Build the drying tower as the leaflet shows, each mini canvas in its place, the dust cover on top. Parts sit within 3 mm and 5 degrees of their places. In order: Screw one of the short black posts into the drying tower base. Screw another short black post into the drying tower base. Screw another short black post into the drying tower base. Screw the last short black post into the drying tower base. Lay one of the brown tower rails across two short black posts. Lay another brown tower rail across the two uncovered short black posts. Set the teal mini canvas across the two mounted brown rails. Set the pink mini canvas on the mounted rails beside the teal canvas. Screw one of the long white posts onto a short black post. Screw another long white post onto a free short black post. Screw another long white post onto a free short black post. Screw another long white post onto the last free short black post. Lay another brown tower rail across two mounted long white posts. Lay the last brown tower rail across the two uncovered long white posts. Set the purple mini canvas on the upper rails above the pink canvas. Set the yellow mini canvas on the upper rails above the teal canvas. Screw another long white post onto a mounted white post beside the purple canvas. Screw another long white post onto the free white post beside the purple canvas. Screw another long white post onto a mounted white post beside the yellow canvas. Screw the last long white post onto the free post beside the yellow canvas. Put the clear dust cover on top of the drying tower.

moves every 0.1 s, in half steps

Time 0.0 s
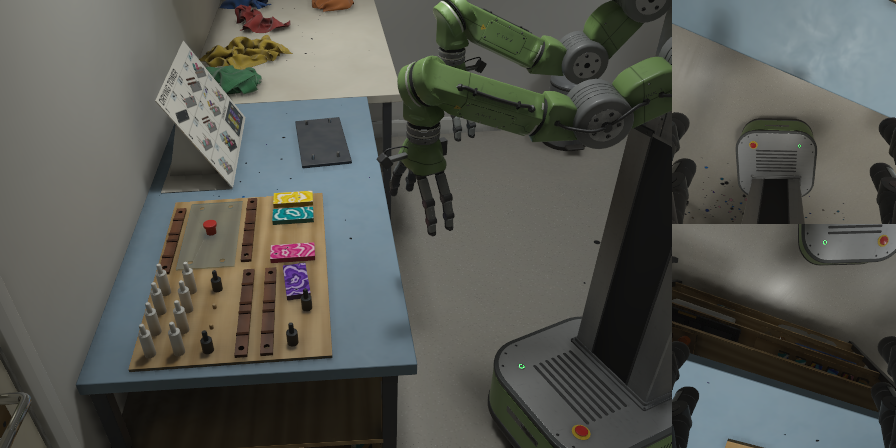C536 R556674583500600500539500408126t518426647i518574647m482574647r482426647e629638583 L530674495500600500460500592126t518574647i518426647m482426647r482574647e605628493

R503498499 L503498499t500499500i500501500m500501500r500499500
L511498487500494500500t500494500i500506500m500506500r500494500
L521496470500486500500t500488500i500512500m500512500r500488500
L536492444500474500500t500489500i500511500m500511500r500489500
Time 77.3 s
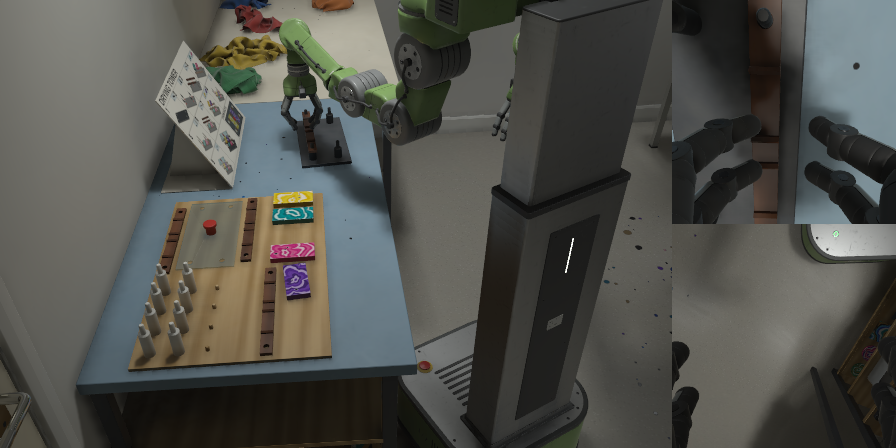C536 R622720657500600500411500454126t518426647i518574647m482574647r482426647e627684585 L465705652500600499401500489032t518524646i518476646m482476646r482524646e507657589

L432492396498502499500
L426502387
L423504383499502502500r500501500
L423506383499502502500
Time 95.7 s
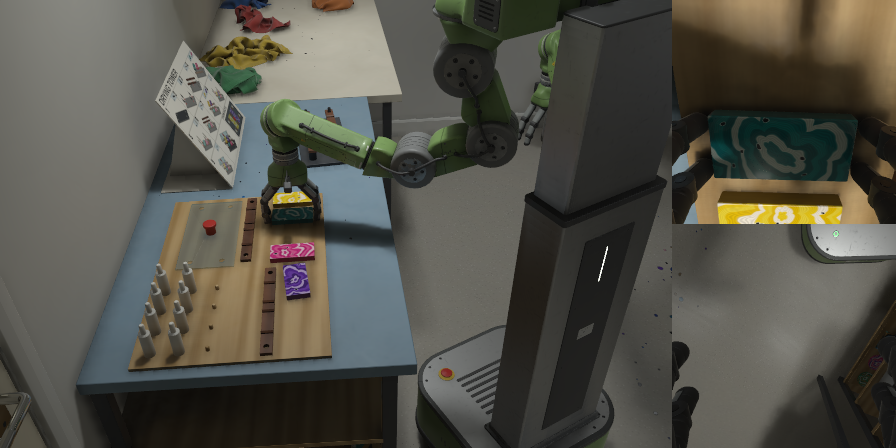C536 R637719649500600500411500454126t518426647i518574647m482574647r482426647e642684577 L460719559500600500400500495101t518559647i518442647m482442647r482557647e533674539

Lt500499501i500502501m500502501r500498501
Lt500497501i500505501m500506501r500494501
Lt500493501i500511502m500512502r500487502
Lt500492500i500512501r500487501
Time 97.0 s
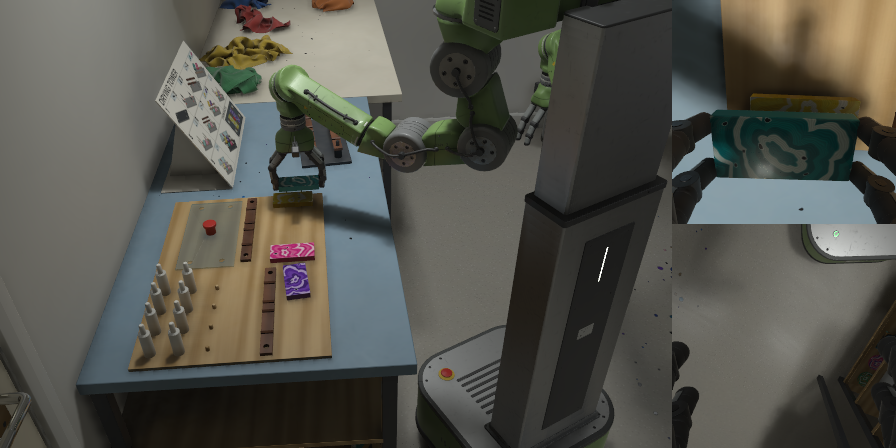C536 R637719649500600500411500454126t518426647i518574647m482574647r482426647e642684577 L465707582500600499400500494096t518556647i518444648m482444648r482556647e530668545

L529478625503496499500e483476549
Re500502500 L529476625502496501500e483470554
L529476625502496501500e482476560
L529476625e479480567
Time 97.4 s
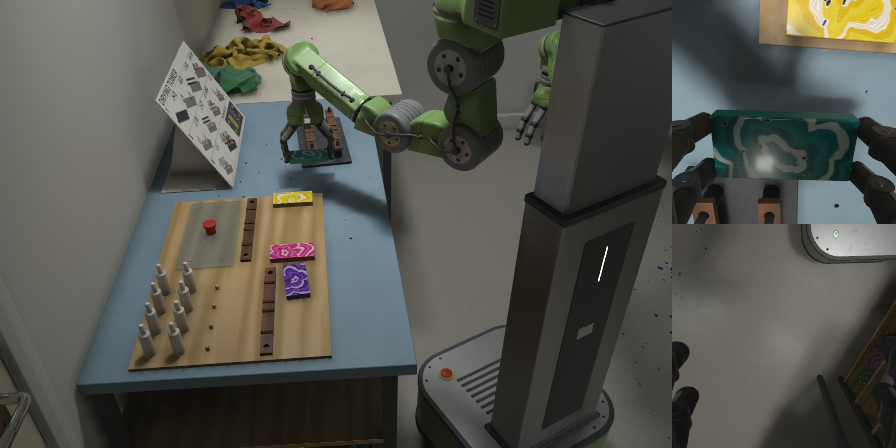C536 R637719649500600500411500454126t518426647i518574647m482574647r482426647e642684577 L471703607500600499400500491096t518556647i518444648m482444648r482556647e526663557

L529478625503496499500e478482574
L529476625
L527478624502498501500
L526486617502498501500
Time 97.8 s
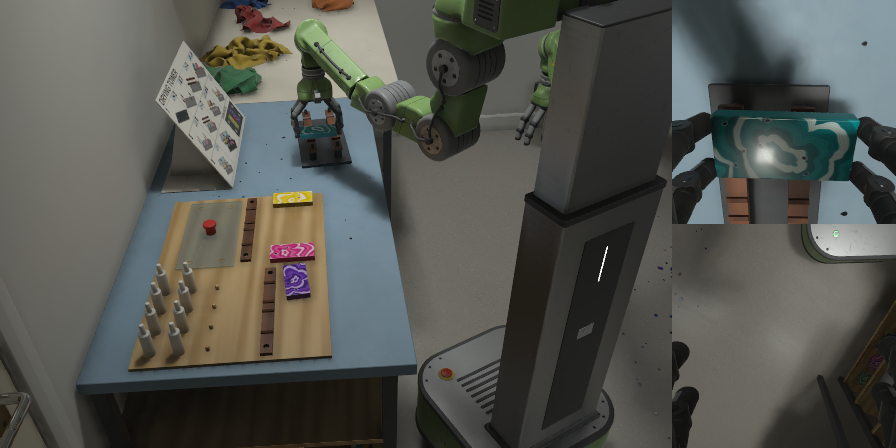C536 R637719649500600500411500454126t518426647i518574647m482574647r482426647e642685577 L476699630500600499401500490096t518556647i518444648m482444648r482556647e522658573

L524498602
L517512570
L508524539
L502520514504498500500
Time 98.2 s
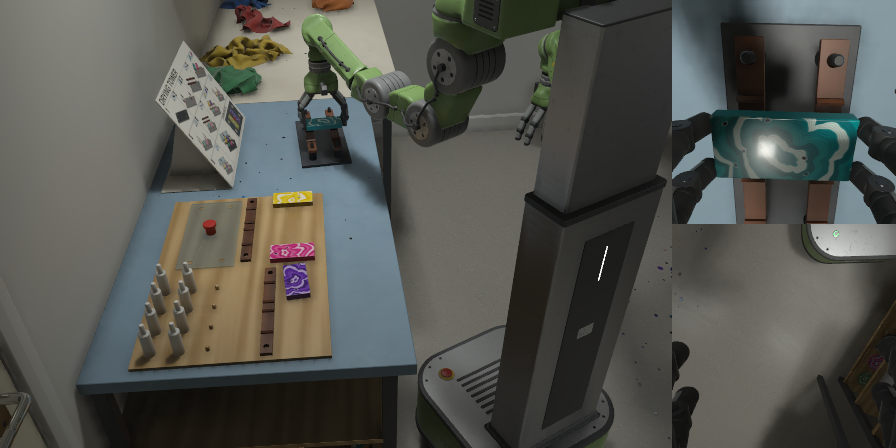C536 R637720649500600500411500454126t518426647i518574647m482574647r482426647e642685577 L480702647500600499401500489096t518556647i518444648m482444648r482556647e521656584

hold
hold
hold
hold
hold
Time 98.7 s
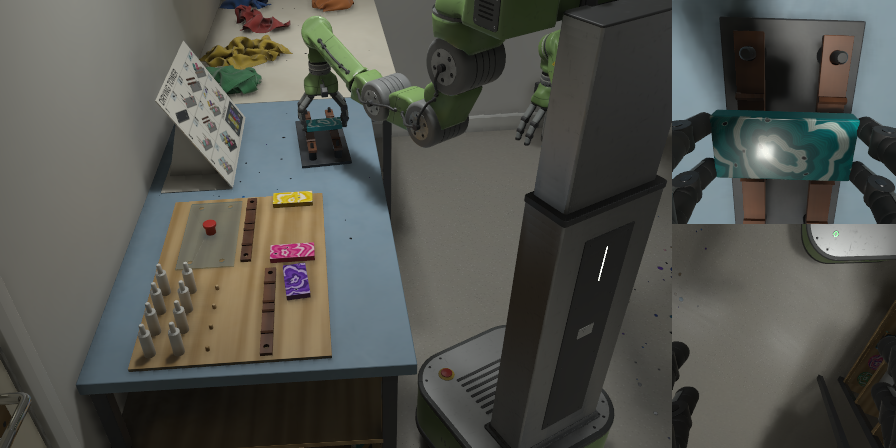C536 R637719649500600500411500454126t518426647i518574647m482574647r482426647e642685577 L480702647501600500401501488096t518556647i518444648m482444648r482556647e521658584

L496512500
L493524501
L493528501497500501500
L496522500
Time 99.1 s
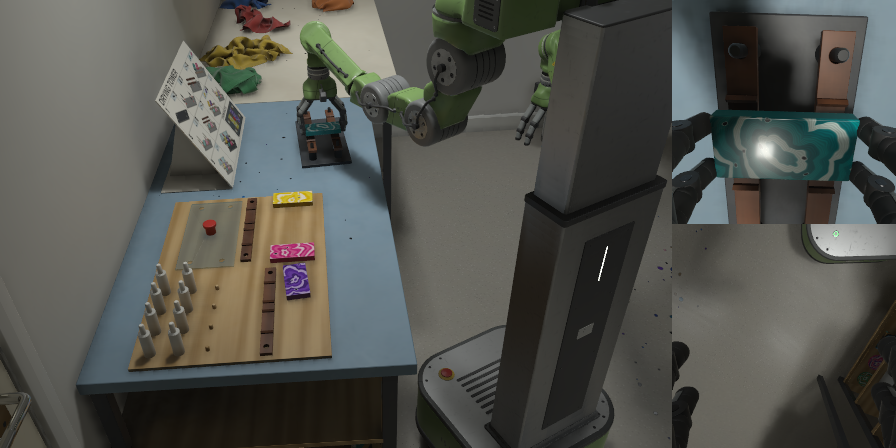C536 R637719649500600500411500454126t518426647i518574647m482574647r482426647e642685577 L479707647500600499401500488096t518556647i518444648m482444648r482556647e520659585

L500518500
L501514498
L502506496
L502502496
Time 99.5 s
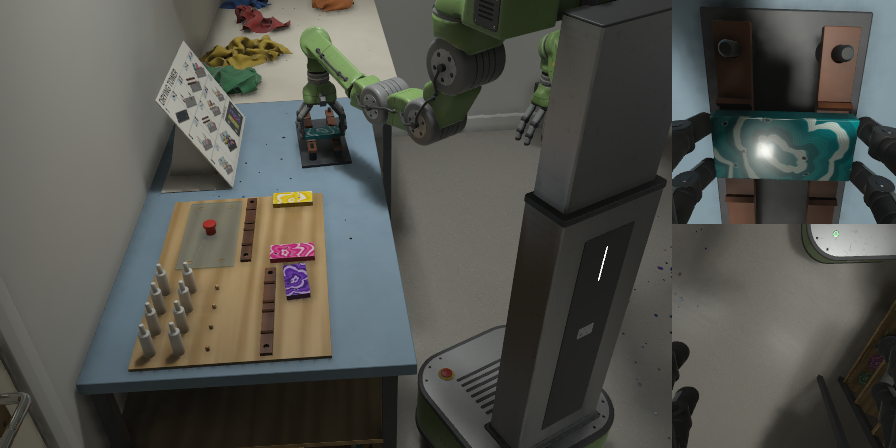C536 R637719649500600500411500454126t518426647i518574647m482574647r482426647e642685577 L478709648500600499401500488096t518556647i518444648m482444648r482556647e520660585

hold
hold
Lt500497501i500505501m500506501r500494501
L501498498t499500500i500500501m500500501r500500501
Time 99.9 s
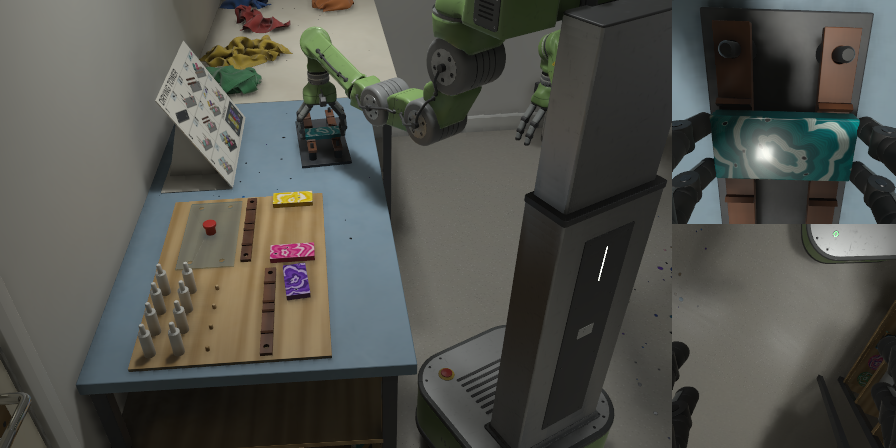C536 R637719649500600500411500454126t518426647i518574647m482574647r482426647e642685577 L478710648500600499401500488096t518556647i518444648m482444648r482556647e520661585

L501496498t500501500i500499500m500499500r500501500
L501494498t500502500i500499500m500499500r500501500
L502480496t500502500i500498500m500498500r500502500
L500466491t500503500i500497500m500497500r500503500
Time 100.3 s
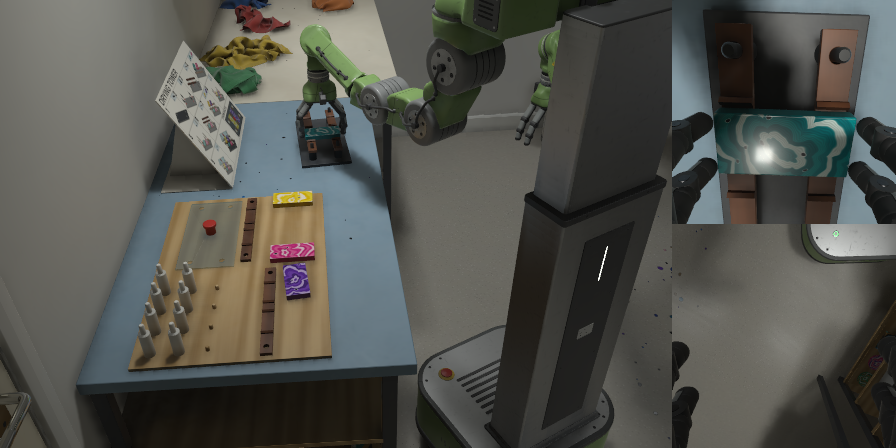C536 R637720649500600500411500454126t518426647i518574647m482574647r482426647e642685577 L479707647500600499401500488101t518559647i518441648m482441648r482558648e520660585

L497460465t500506500i500494500m500494500r500506500
L492466434i500495499m500495499r500506499
L484480399
L478494374500502500500i500498499
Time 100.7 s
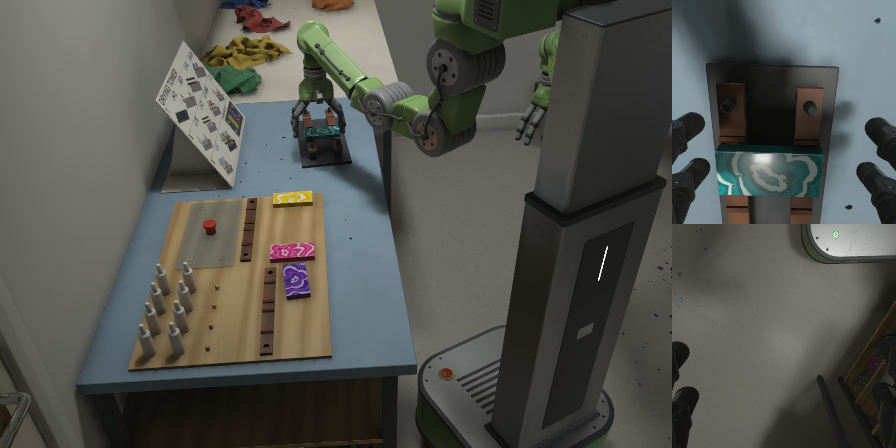C536 R637720649500600500411500454126t518426647i518574647m482574647r482426647e642685577 L476702632500600500401500488112t518564647i518436647m482436647r482564647e522660576

L475506362
L474508361
L473510363498502499500
L473510363
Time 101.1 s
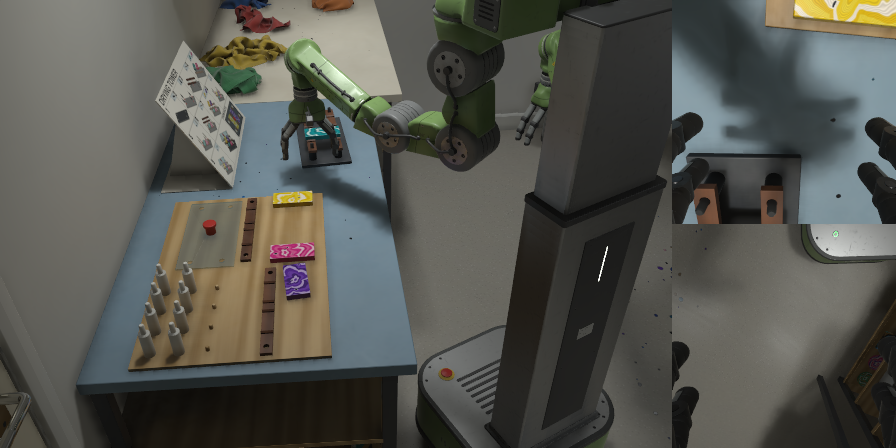C536 R637719649500600500411500454126t518426647i518574647m482574647r482426647e642685577 L471703604500600500401500490113t518564647i518435647m482436647r482565647e526664558

Re500502500 L474510361498502499500e524492432
L474508361e525496439
L475508362498502499500e521510448
L478512361
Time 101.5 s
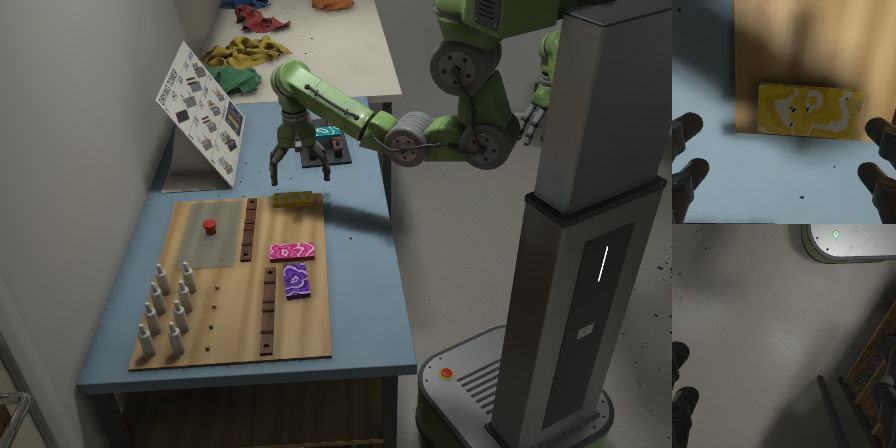C536 R637720649500600500411500454126t518426647i518574647m482574647r482426647e642685577 L465705577500600501400500491113t518564647i518435647m482436647r482565647e531665545

L481510360t500501500m500499500e516514457
L483510359498502499500e515512460
L488508359e513512464
L492508359497502501500e511508468
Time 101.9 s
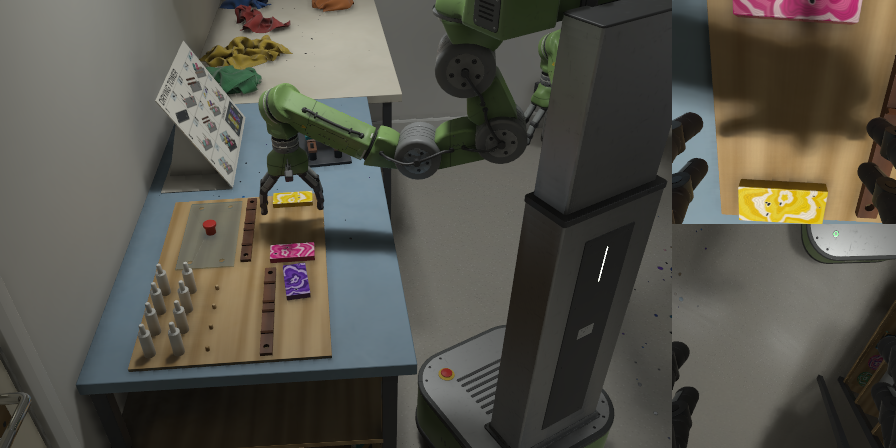C536 R637719649500600500411500454126t518426647i518574647m482574647r482426647e642685577 L462707548500600501400501492114t518566647i518435647m482435647r482565647e534667537

L499510364e509506471
L503508373
L505506398
L506504427
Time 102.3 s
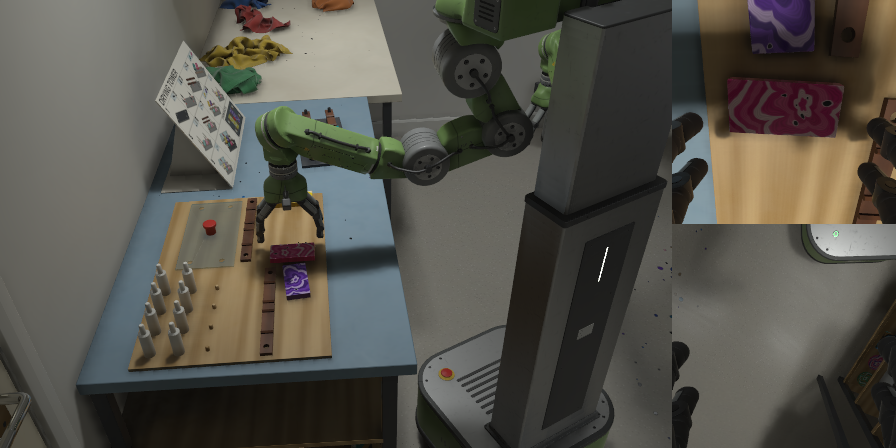C536 R637719649500600500411500454126t518426647i518574647m482574647r482426647e642685577 L462709527500600501400500493114t518566647i518435647m482435647r482565647e536668532

L503502461
L502500486
L501500498500500500500
hold
hold
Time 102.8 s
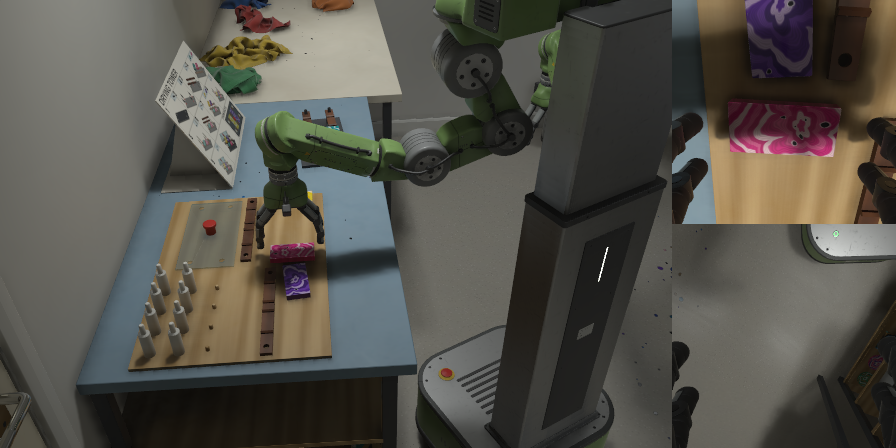C536 R637719649500600500411500454126t518426647i518574647m482574647r482426647e642685577 L462709522500600500400500493114t518566647i518435647m482435647r482565647e536668531

L502508501500502500500
L502520501
L502534501500504500500
L502540501
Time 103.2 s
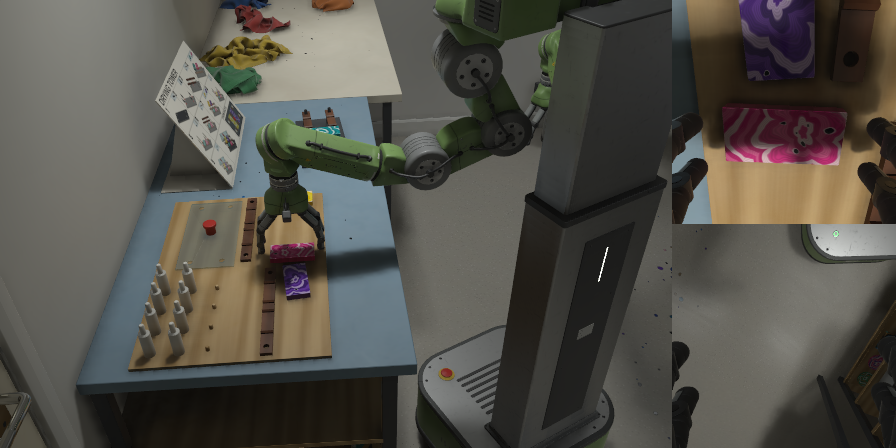C536 R637719649500600500411500454126t518426647i518574647m482574647r482426647e642685577 L462713522500600500400500494114t518566647i518435647m482435647r482565647e536670531

L502536501
L502526501
L500514500499502502500
hold
